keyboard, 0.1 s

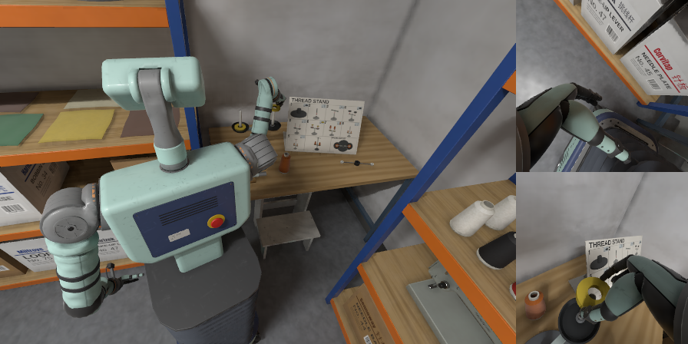R 119 605 1073, -16 91 37, 89 -4 46, 36, tips 14 6 104, 13 71 105, 5 38 53. L -486 1151 448, 77 43 47, 56 -81 -18, 81, tips 13 10 103, 18 -89 104, 3 -89 105. Base. Camera 1657, 4 70 71, 100 -6 0

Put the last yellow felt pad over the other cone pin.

R> a1 f3 w1 x15
